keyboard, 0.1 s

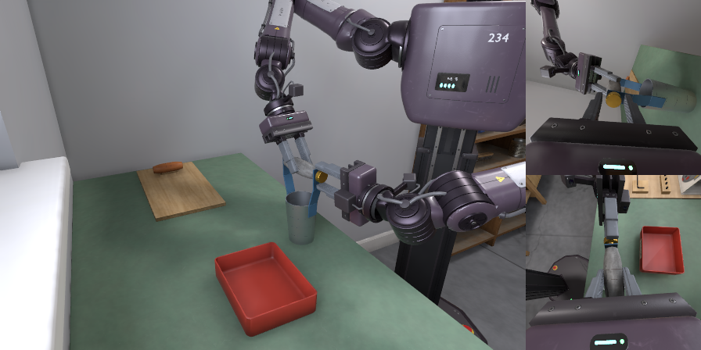R 83 294 712, 33 80 -50, -83 -1 -56, 32. L 124 295 653, -56 1 83, 14 99 8, 39. Base. Camera 1268, 0 41 91, 100 1 0

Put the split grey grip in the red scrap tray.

R> x32 L> f1 w1 k7 j10
